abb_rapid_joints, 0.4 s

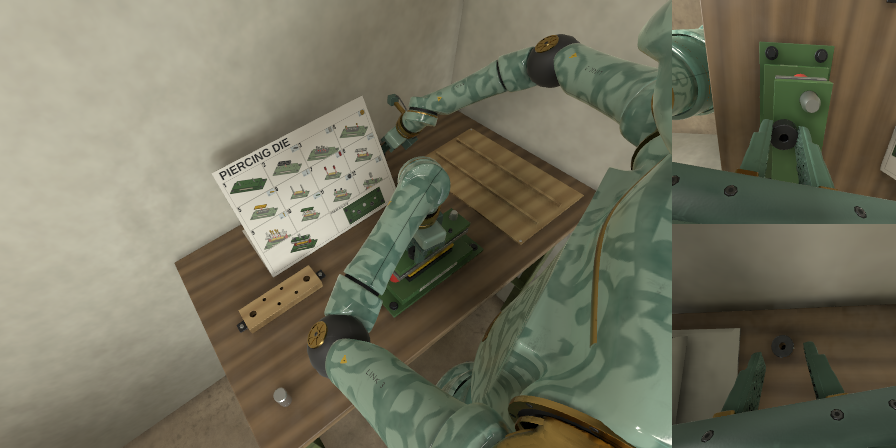R joints 84 45 -116 66 -122 32 -139, 635 -393 53, 56 -5 -83, -8 -100 0, 42. L joints 59 -2 -73 97 108 -140 -155, 344 -74 135, 1 0 -100, 90 -44 0, 25. Torso joints 390. Base. Camera 156 298 779, 46 -41 -79, -77 -63 -12
T_ROB_R: MoveAbsJ [83.8,44.6,-116.4,65.7,-122.0,32.1,-138.6], vmax, fine, tool0;
T_ROB_R: g_MoveTo 41.7;
T_ROB_L: MoveAbsJ [58.8,-2.0,-73.5,96.9,107.7,-139.6,-154.9], vmax, fine, tool0;
T_ROB_L: g_MoveTo 25.2;
Set_torso [389.6];
Set_base [0.0,0.0,0.0];

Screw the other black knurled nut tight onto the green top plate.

T_ROB_R: MoveAbsJ [77.5,37.0,-114.0,50.6,-109.7,27.5,-149.8], vmax, fine, tool0;
T_ROB_L: MoveAbsJ [59.1,-2.1,-73.6,97.0,108.1,-139.6,-154.6], vmax, fine, tool0;
T_ROB_L: g_MoveTo 35.2;
